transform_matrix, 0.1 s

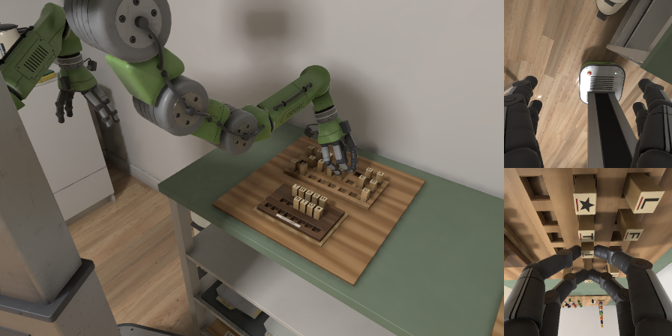R 464 -564 62, -20 -44 -87, 91 -42 0, 12, tips 19 -14 146, 18 14 146, -18 6 146, -18 -6 146. L 359 147 192, 0 0 -100, 0 -100 0, 126, tips 18 74 147, 18 -74 147, -18 -74 147, -18 74 147. Base. Camera -405 -518 665, 79 21 -58, 24 -97 -2
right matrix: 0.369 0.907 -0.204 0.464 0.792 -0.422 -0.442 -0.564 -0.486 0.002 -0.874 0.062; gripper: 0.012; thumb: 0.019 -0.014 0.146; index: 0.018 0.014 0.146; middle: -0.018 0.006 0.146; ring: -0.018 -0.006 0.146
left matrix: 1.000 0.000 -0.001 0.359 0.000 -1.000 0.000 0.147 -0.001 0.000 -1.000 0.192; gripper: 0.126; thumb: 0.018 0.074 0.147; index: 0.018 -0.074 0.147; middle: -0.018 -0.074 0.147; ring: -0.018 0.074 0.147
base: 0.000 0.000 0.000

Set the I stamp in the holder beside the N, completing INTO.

right matrix: 0.369 0.907 -0.204 0.464 0.792 -0.422 -0.442 -0.565 -0.487 0.002 -0.874 0.064; gripper: 0.000; thumb: 0.019 -0.008 0.144; index: 0.018 0.007 0.144; middle: -0.018 -0.001 0.143; ring: -0.018 0.001 0.143
left matrix: 1.000 0.000 0.000 0.359 0.000 -1.000 -0.001 0.147 0.000 0.001 -1.000 0.192
